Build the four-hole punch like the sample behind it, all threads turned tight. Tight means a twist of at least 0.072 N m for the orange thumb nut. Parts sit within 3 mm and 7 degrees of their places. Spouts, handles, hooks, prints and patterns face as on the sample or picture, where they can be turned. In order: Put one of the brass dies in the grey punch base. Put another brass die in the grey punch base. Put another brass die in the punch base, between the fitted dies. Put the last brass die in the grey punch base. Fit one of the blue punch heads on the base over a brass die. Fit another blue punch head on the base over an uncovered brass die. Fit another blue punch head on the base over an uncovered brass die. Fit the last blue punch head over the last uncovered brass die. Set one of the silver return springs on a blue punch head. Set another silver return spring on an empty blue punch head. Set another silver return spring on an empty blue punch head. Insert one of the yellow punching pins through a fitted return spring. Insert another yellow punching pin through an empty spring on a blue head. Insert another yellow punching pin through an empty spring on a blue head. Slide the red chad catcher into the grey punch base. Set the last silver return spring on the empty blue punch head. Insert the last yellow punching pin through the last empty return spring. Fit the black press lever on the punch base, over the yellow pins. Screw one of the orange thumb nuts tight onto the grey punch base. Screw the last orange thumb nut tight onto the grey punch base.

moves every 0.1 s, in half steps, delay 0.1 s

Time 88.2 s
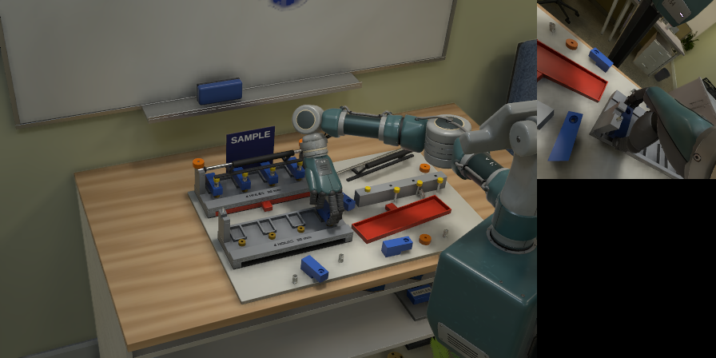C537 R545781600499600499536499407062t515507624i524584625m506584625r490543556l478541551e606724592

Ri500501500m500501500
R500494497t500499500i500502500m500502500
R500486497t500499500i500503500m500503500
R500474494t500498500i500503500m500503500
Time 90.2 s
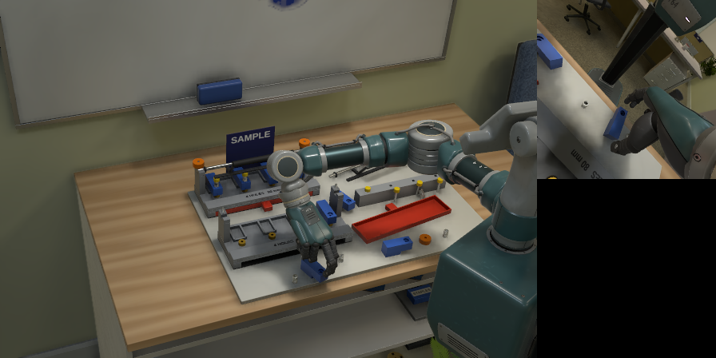C537 R536781557500600500561500421080t515500624i524594625m506594625r490540566l479539560e596725587

hold
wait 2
R503506497
R503514497500502500500
R503520497
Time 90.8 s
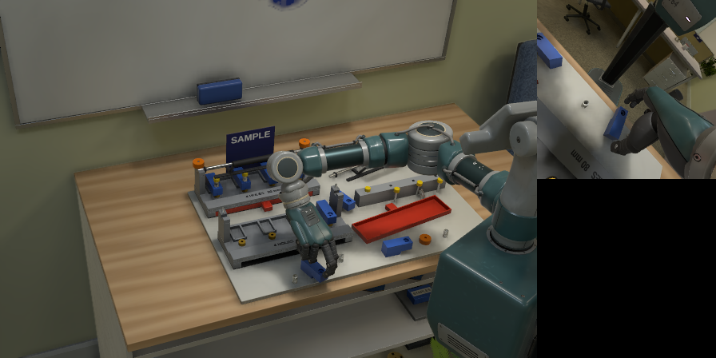C537 R536782557500600500561500421080t515500624i524594625m506594625r490540566l479539560e596725587

R501520499
R500518497
R500514497
R500508497
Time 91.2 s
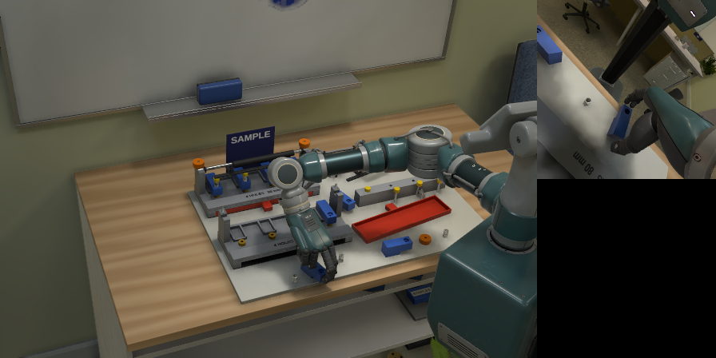C537 R536786557500600500561500420080t515500624i524594625m506594625r490540566l479539560e596728587

hold
R500500497
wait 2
Rt500505500i500495500m500495500
hold
Rt500505500i500495500m500495500
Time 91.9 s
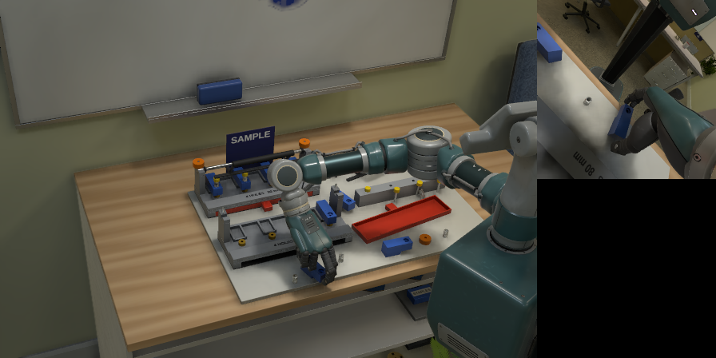C537 R536787557500600500561500420078t515500624i524593625m506593625r490540566l479539560e596728587

Rt500505500i500495500m500495500
Rt500505500i500495500m500495500
Rt500505500i500495500m500495500
Rt500501500i500499500m500499500
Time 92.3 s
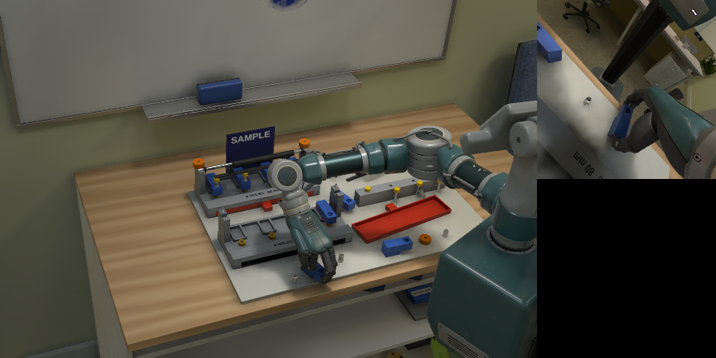C537 R536787557500600500561500420065t515507624i524587625m506587625r490540566l479539560e596728587

Rt500506500i500498500m500498499r500500499l500500499
Rt501512500i499495500m500495499r500500497l500500497
Rt501516499i499493500m500493499
Rr500500497l501500497
Rt501515499i500491500m500492499r500500497l501501498
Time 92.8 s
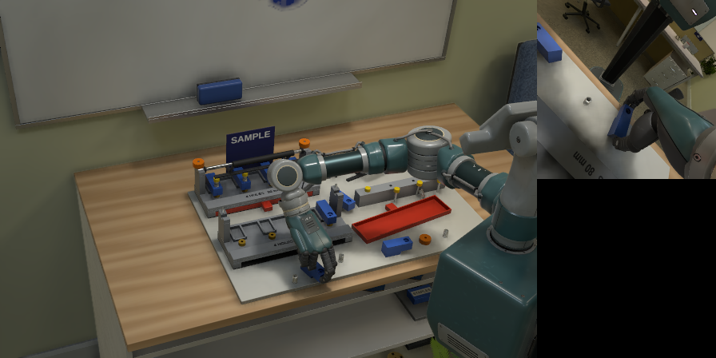C537 R536787557500600500561500420062t515508624i523586625m506586625r490540564l479539557e596728587

Rl501501498
Rr500500497l500500498
Rr500500497l500500498
R501492499
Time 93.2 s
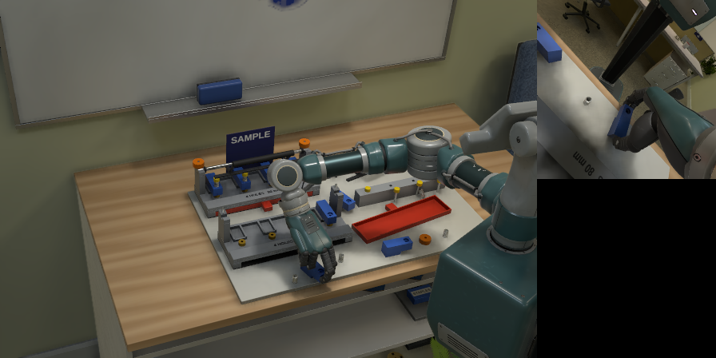C537 R536787557500600500561500420062t515509624i524585625m507586625r491540560l479540554e596728587

R500478500r500501497l500501498
R498458514499504501500
R492442539497508503500e512468508
R487438564497514506500r499501499l500501499e506466508
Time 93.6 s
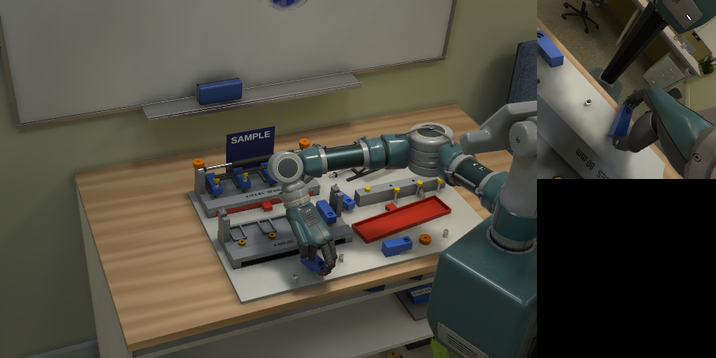C537 R536781559499600499559500419062t515509624i524585625m507586625r491541557l479541552e597727587

R482450584496518507500e506478505
R481468594495522509500e500488503
R480478598495522509500r500502499e491490497
R479488590497520509500e486494492
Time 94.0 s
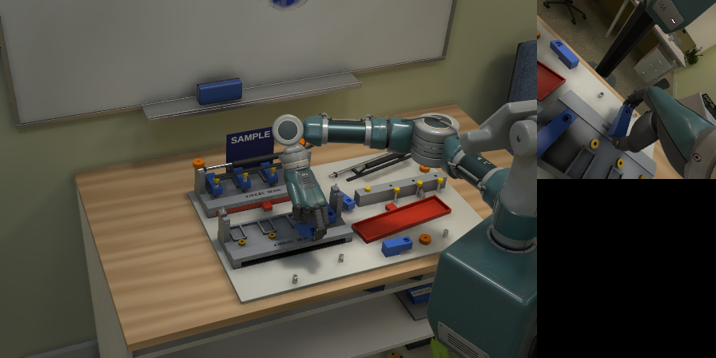C537 R532772578494600496547499412062t515509624i524585625m507586625r490542557l478542551e599722589

R483502577497516509500e478504488
R489516553499512507500e478506491
R494524524
R499520504503502500500
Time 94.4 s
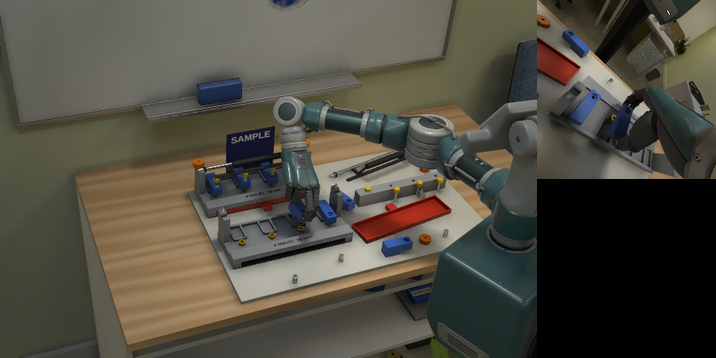C537 R528774593488599494537499407062t515508624i524585625m507585625r490543556l478542551e595722587

R500510497
hold
R500500497
hold
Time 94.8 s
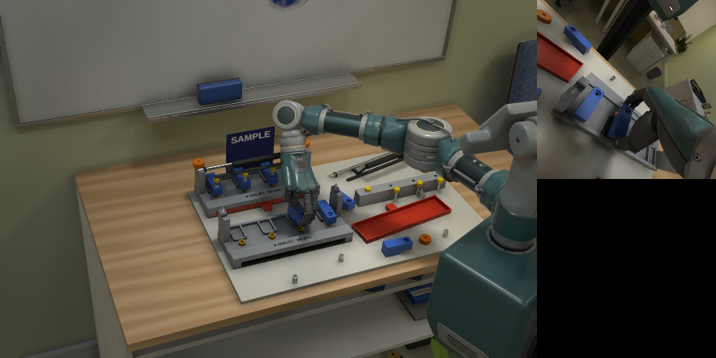C537 R528776593488599495537500407062t515509624i524585625m507586625r490543556l478542551e595723587

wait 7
R501498496
hold
hold
R503496497
hold
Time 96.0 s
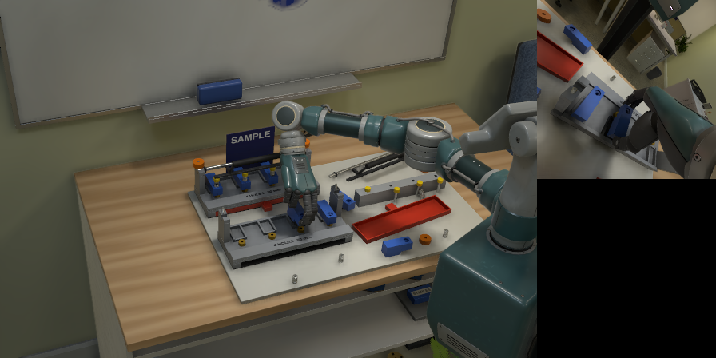C537 R528776593488599495537500407062t515509624i524585625m507586625r490543556l478542551e595723587

hold
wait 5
R501502496500502500500
R503506497
R504506498
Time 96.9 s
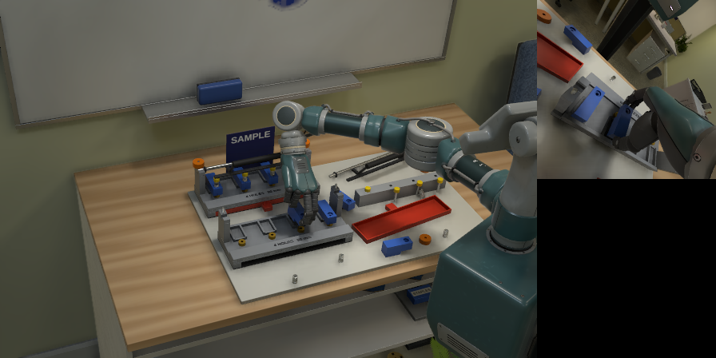C537 R528776593488599495537500407062t515509624i524585625m507586625r490543556l478542551e595723587

R503504500
R503502500
R501500501
R499500499503500494500
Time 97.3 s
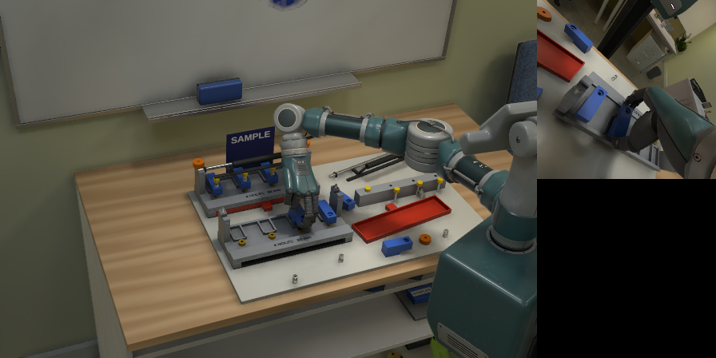C537 R529778594488599495536499407062t515509624i524585625m507586625r490543556l478542551e595724587

R496502496505500486500
R493506493508500483500
R493506493506500484500
R497504494504500490500
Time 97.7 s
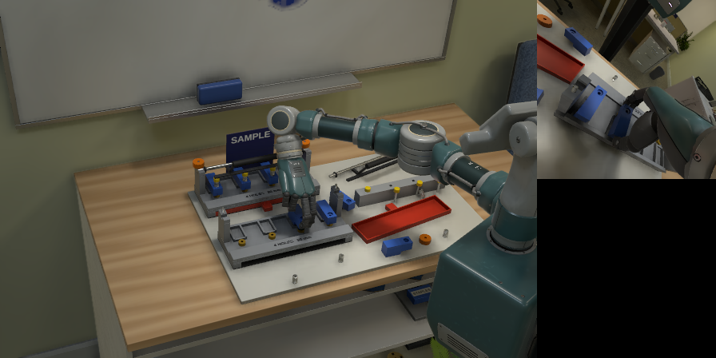C537 R528779594496600498536499407062t515509624i524585626m507586625r490543556l478542551e590724584

R500502494503500494500
Rt499515499
hold
hold
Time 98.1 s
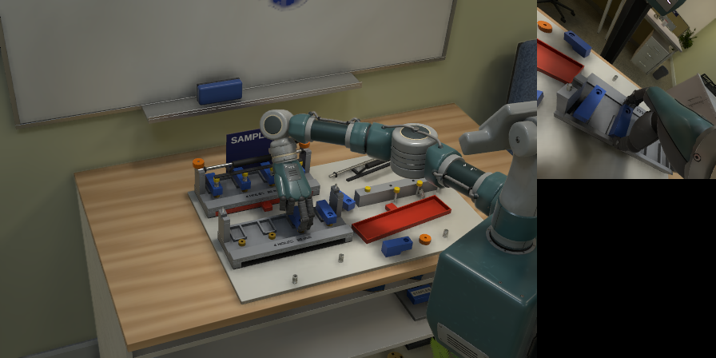C537 R528780593501600499536499407062t515509624i524585626m507586625r490543556l478542551e586724582

Rt500508500i500496500m500496500
Rt501500500i500501500m500499500
Rt501499500m500501500
R500494497t500499500i500502500m500502500
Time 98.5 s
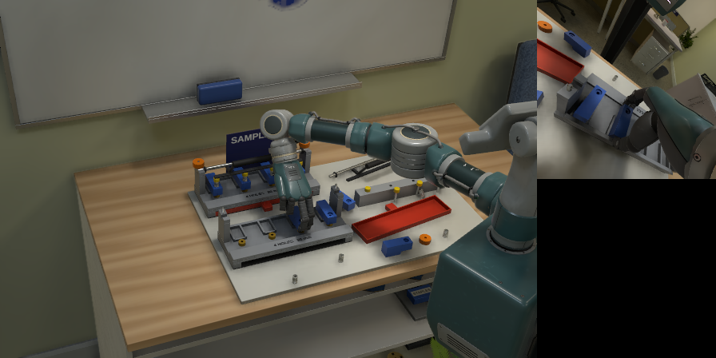C537 R528780593501600499536499407064t515507624i524586626m507586625r490543556l478542551e587724582

R500482497t500498500i500502500m500502500
R501470499500504500500t500498500i500503500m500503500
R506466505500518500500t500493500i500507500m500506500r500498504l500499501
R509470514500534500500i500506500r500499503l501498505
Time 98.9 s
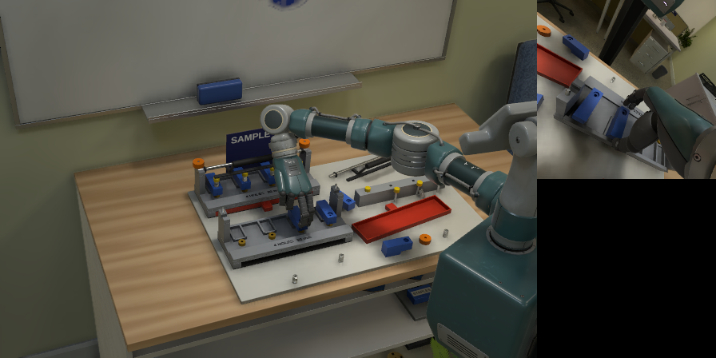C537 R527777593501600499535499406068t515505624i524588626m507588625r490543556l478542551e587723582

R509478522501546501500r500498507l500499504e536490526
R511486526501556501500l500499503e548494531
R511490529500560500500r500500504l500500502e553498528
R512496531500560500500r500500502
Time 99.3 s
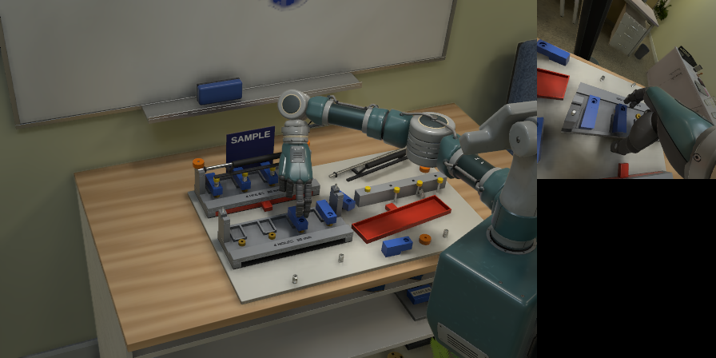C537 R529772599501600500498500400080t515499624i524594626m507594625r490541563l478540556e596720588

R512498528500560500500r500500502l500500502
R514500526500560500500
R514500526501560501500r500500502l500500502
R514500526501558501500
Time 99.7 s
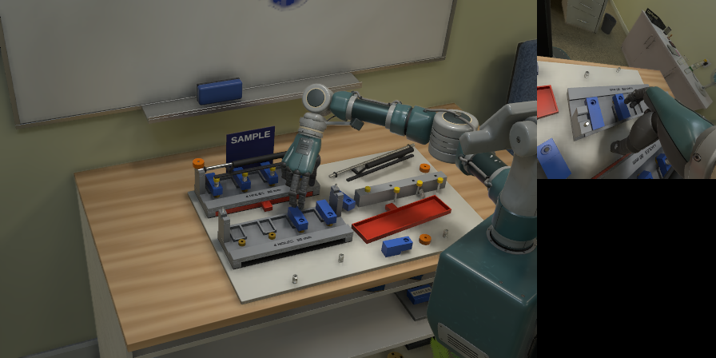C537 R532772606501600499455500411080t515499624i524594626m507594625r490541565l478540558e609721593

R516500523501558501500e568496514
R518502522500560500500l501499501e568492512
R519500521500560500500
R521500519501560501500
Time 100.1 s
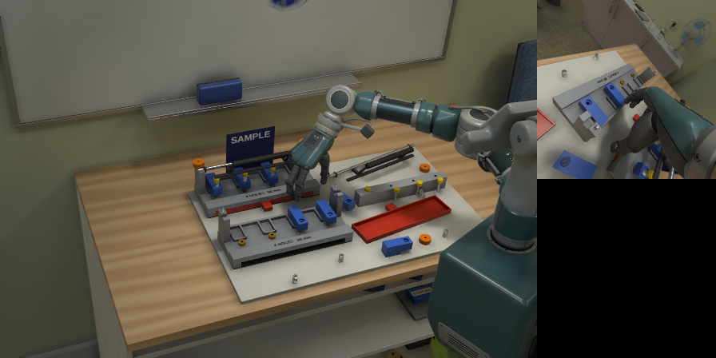C537 R536773611501600499421500438080t515499624i524594626m507594625r490541566l479539559e624721596

R523498516501560501500
R525500515500560500500
R525500512500560500500e557478498
R526500510500560500500
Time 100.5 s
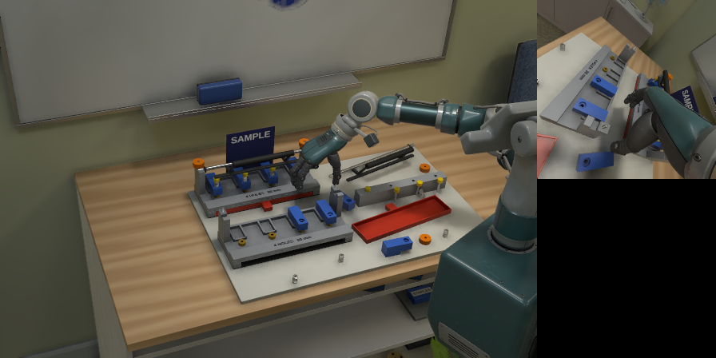C537 R540773616500600499402500478080t515499624i524594626m507594625r490541566l479539560e639719597

R530498509500560500500
R531498507500560500500
R531500504501560499500
R531502504501560499500
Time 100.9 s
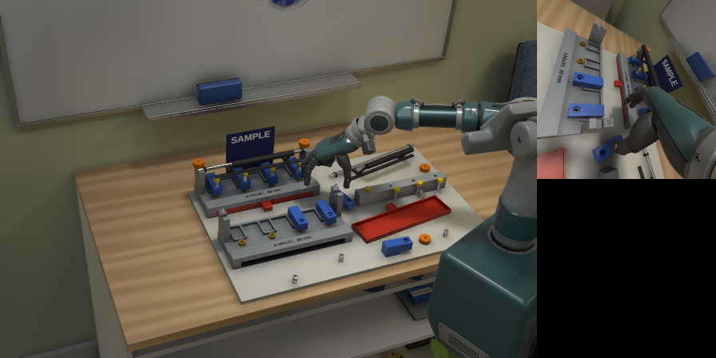C537 R547773618500600500402500521080t515499624i524594626m507594625r490541566l479539560e649714596

R531504504500560500500
R533508506500560500500
R531512504500558500500
R527520503500552500500e500502500
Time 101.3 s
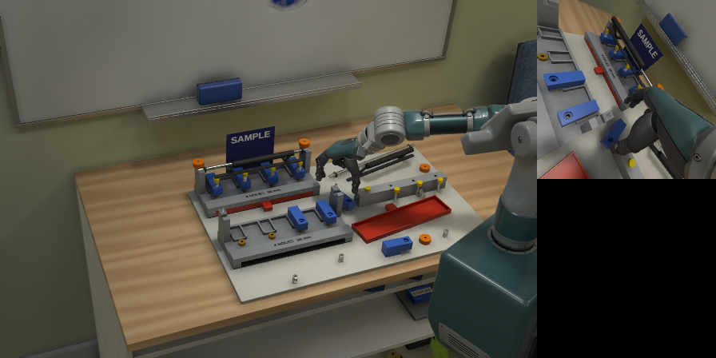C537 R554774619500600500421500561080t515499624i524594626m507594625r490541566l479539560e655713595

R517524502500536500500
R508526500501518499500
R504520498
hold
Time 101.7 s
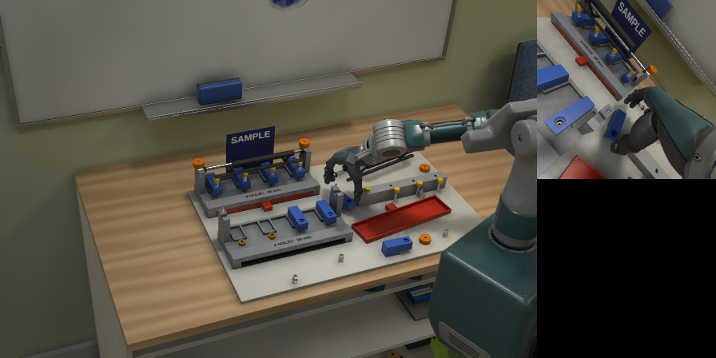C537 R557780620500600500436500577080t515499624i524594626m507594625r490541566l479539560e655714595

R500500497500500500500
R500500497
hold
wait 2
R501506496500502500500
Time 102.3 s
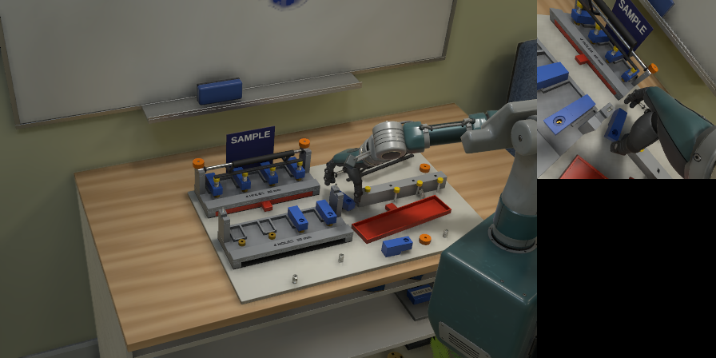C537 R557780620500600500436500577080t515499624i524594626m507594625r490541566l479539560e654715595

R500514494
R500520494
R500520497
R500520497
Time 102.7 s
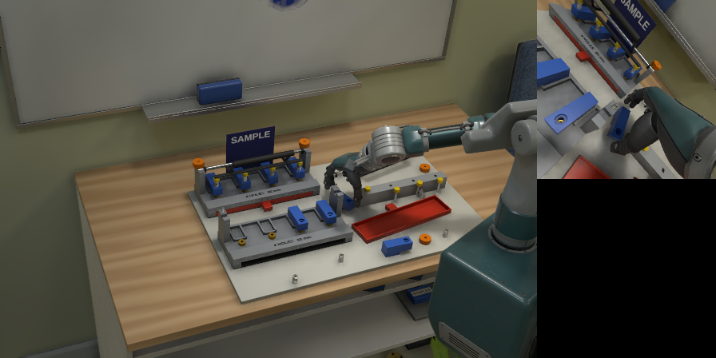C537 R557784620500600500437500578080t515499624i524594626m507594625r490541566l479539560e654716595

R500516497
R500508497
R500502497
hold
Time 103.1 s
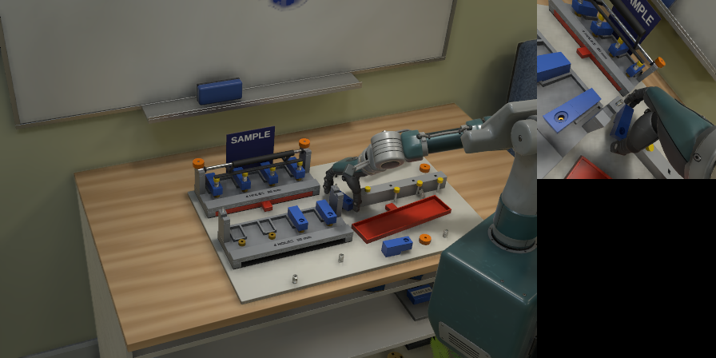C537 R557787620500600500437500578080t515499624i524594626m507594625r490541566l479539560e654717595

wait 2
Rt500505500i499496500m499495500
hold
Ri500496500m500495500
Rt500504500i500496500m500495500
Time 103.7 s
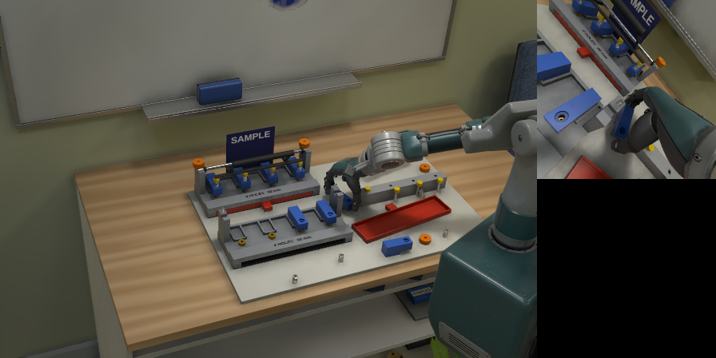C537 R557787620500600500437500577072t515503624i523591626m506589625r490541566l479539560e653717595

Rt500505500i500496500m500495500
Ri500496500m500495500
Rt500504500i500496500m500501500
Rt500499500i500496500m500501500
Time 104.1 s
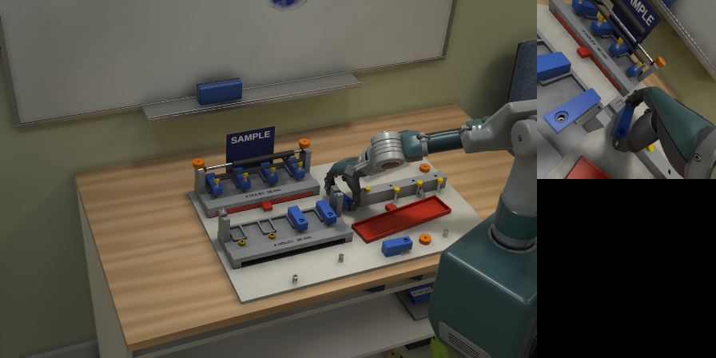C537 R557787620500600500437500577065t515507624i524587626m506586625r490541566l479539560e653717595

Rt500502500i500500499m500498500
Rt500508500i500497500m500495499r500500498l500500499
Rt501514499i500495500m500493499r500500497l500500497
Rt501516499i499493500m500493499l501500497
Rt501516499i499492500m500491499r500500497
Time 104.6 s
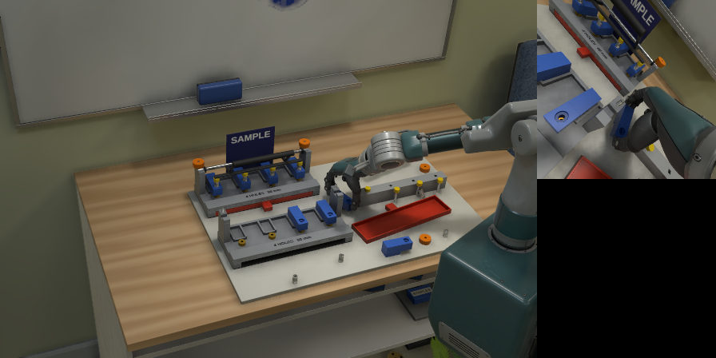C537 R557787620500600500437500577063t515508624i524586625m506585625r490541565l479539558e653717595

Rr500500497l501501497
hold
Rr500500497l500500498
Rr500500497l500500498
R500490497
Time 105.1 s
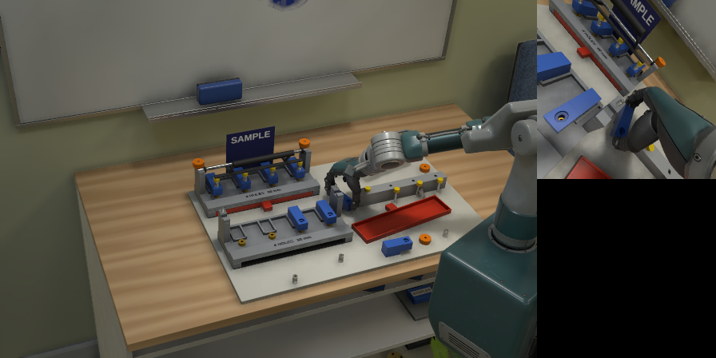C537 R557787620500600500437500577062t515508624i523585625m506585625r491541561l479540554e654717595

R500478497t500516499r499501497l500501498
R499452499
R494422497
R488402495500502500500e501464499
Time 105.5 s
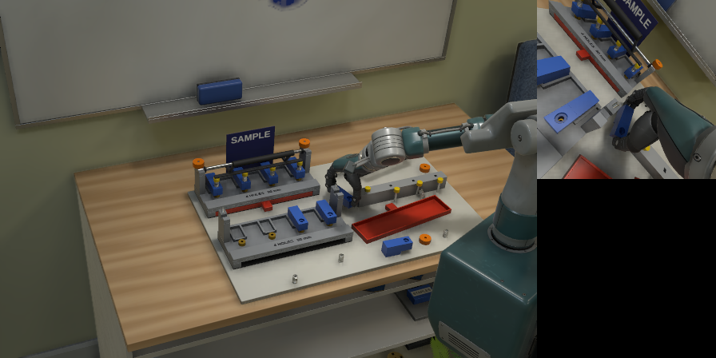C537 R557783620500600500437500577062t515508624i523585625m506585625r490541557l479540552e654716595

R480398492501504499500r500501499l500501499e485458502
R467408489501506499500e469462504
R448428485501508499500
R433464478501510496500
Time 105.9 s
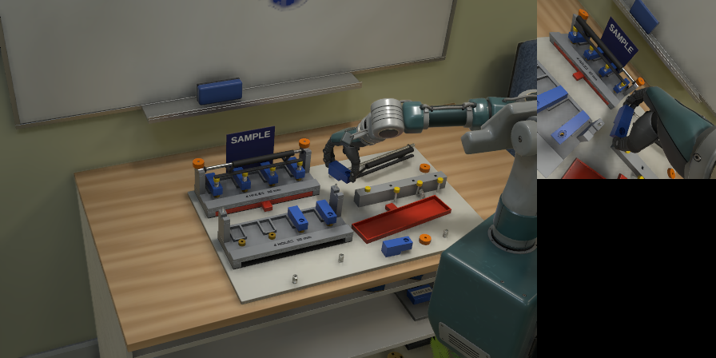C537 R553762619500600500439500579062t515508624i523585625m506585625r490542557l478541551e651708595

R417494472504512496500
R411518464505512494500
R411526455504514496500e389502496
R416528444503516494500e389500487
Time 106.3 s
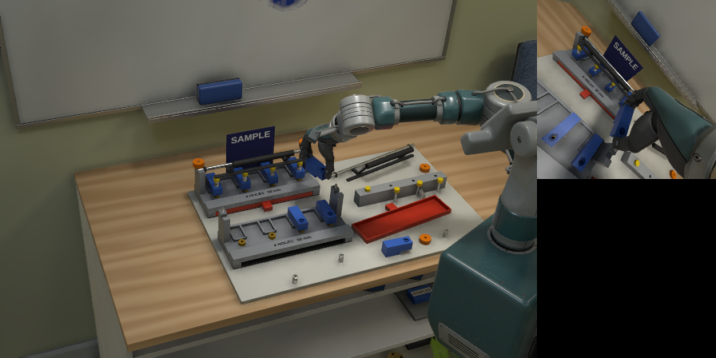C537 R537760614504600502445500584062t515508624i523585625m506585625r490542556l478541551e632705596

R424528435503514494500e395506481
R432528426504514496500e400510475
R440526420504514496500e407512471
R448530421503514494500e411516467
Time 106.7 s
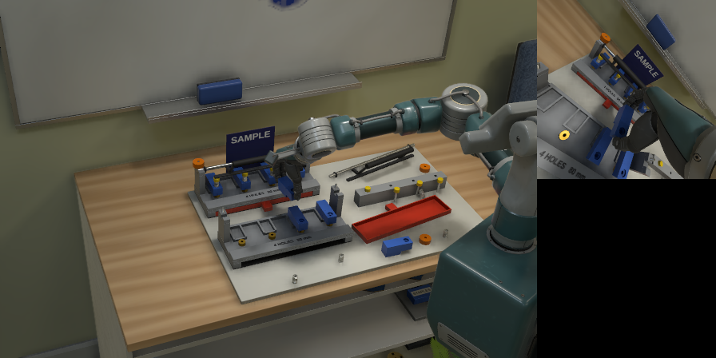C537 R520767601508600503455501589062t515508624i523585625m506585625r490542556l478541551e609706593

R456532429503512494500e422518466
R468530449503508497500e445520474
R485526472e474516487
R497518492e488512495
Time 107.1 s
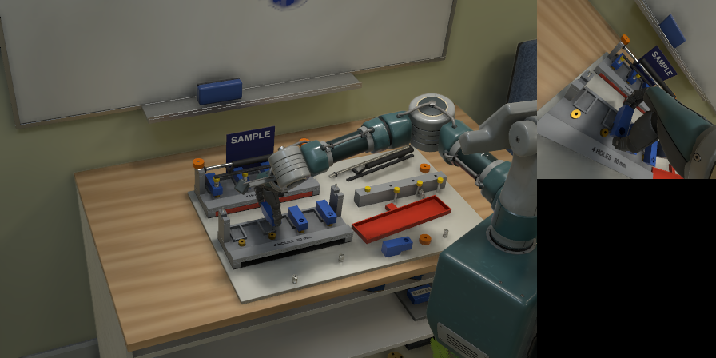C537 R511773587512599504463501593062t515508624i523585625m506585625r490542556l478541551e593710586

R500508497e494506497
R500502497e494504497
Re500502500
hold
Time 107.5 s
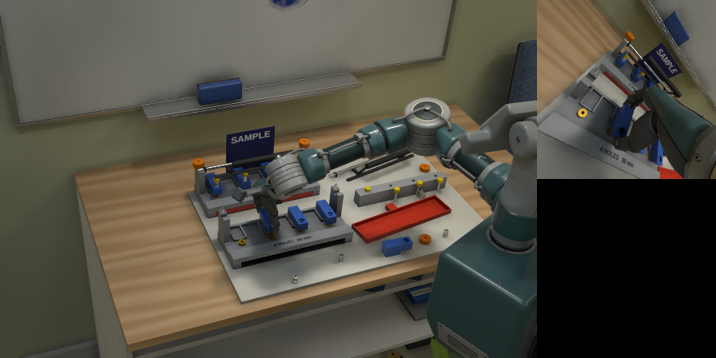C537 R510777586512599504463500593062t515508624i523585625m506585625r490542556l478541551e592711585

R500498497
hold
hold
hold
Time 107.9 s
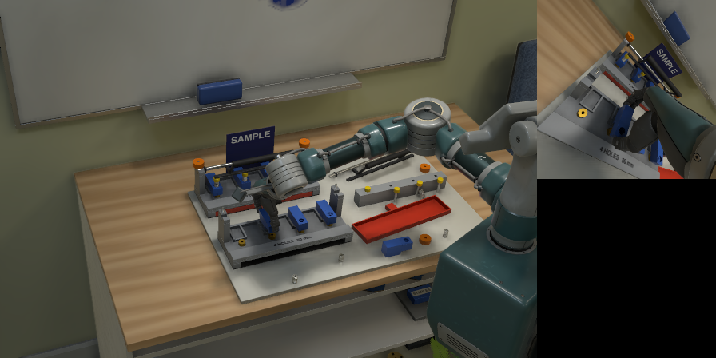C537 R510777586512599504463500593062t515508624i523585625m506585625r490542556l478541551e592711585

hold
R500502497
R500506497501502501500
R500508497
R500506497501500501500
R497502497
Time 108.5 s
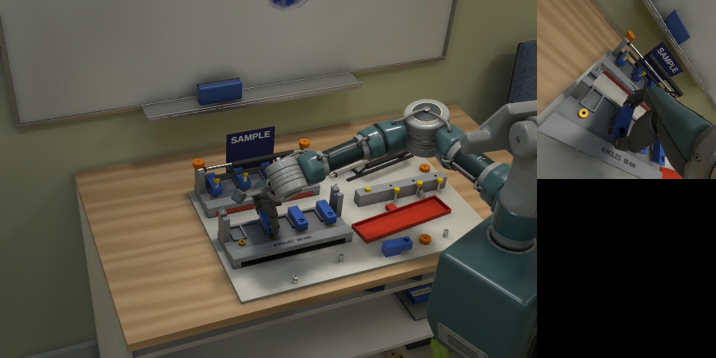C537 R510778586512599505464500593062t515508624i523585625m506585625r490542556l478541551e592712585

R496500499
R499500501499500507500
R504502501495500514500
R507504501492500517500
